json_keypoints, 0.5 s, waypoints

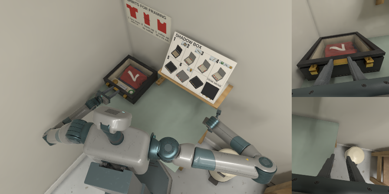R 392 -497 160, 31 -15 -94, -42 -91 1, 42. L 594 295 108, 84 -41 -37, -44 -90 0, 50. Base. Camera -207 -286 1565, 46 19 -87, 23 -97 -9
{"right": {"points": [355.4, -479.1, 273.1, 405.3, -468.9, 160.1, 379.2, -525.1, 160.5]}, "left": {"points": [493.8, 343.5, 152.0, 579.0, 263.4, 107.8, 609.5, 326.3, 107.9]}, "base": [0.0, 0.0, 0.000]}

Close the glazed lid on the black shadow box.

{"right": {"points": [355.5, -479.1, 273.0, 405.5, -468.9, 160.1, 379.3, -525.1, 160.4]}, "left": {"points": [494.2, 342.8, 142.5, 580.6, 264.5, 99.1, 609.3, 323.7, 99.3]}, "base": [0.1, 0.1, 0.000]}
